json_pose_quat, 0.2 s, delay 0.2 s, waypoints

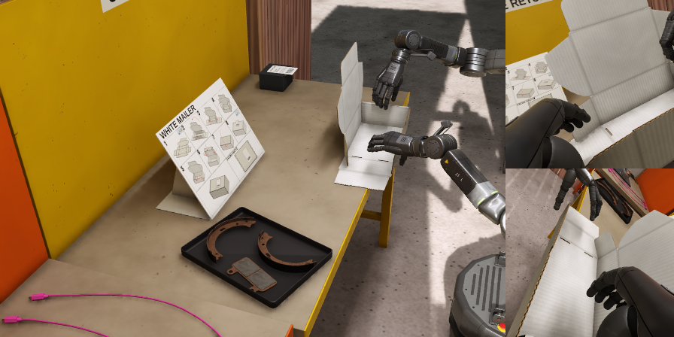R 582 -95 915, 9 -2 -100, 23 97 0, 61, tips 15 13 124, 21 88 125, 4 88 125, -13 85 122, -28 87 109. L 526 186 869, 38 -42 -82, -88 9 -46, 92, tips 15 7 125, 21 -101 125, 4 -101 125, -12 -101 122, -28 -101 104. Base. Camera 263 1812 1810, 35 -78 -52, -92 -39 -5
{"right": {"position": [0.582, -0.095, 0.915], "rotation": [0.046, 0.118, 0.992, -0.003], "gripper": 0.061, "thumb": [0.015, 0.013, 0.124], "index": [0.021, 0.088, 0.125], "middle": [0.004, 0.088, 0.125], "ring": [-0.013, 0.085, 0.122], "little": [-0.028, 0.087, 0.109]}, "left": {"position": [0.526, 0.186, 0.869], "rotation": [0.016, -0.604, 0.740, -0.297], "gripper": 0.092, "thumb": [0.015, 0.007, 0.125], "index": [0.021, -0.101, 0.125], "middle": [0.004, -0.101, 0.125], "ring": [-0.012, -0.101, 0.122], "little": [-0.028, -0.101, 0.104]}, "base": [0.000, 0.000, 0.000]}

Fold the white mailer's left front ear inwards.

{"right": {"position": [0.599, -0.047, 0.860], "rotation": [0.011, 0.217, 0.976, -0.004], "gripper": 0.054, "index": [0.021, 0.081, 0.125], "middle": [0.004, 0.082, 0.125], "ring": [-0.013, 0.083, 0.122], "little": [-0.027, 0.084, 0.109]}, "left": {"rotation": [0.017, -0.606, 0.739, -0.293], "gripper": 0.091, "thumb": [0.015, 0.006, 0.125], "index": [0.021, -0.100, 0.125]}}
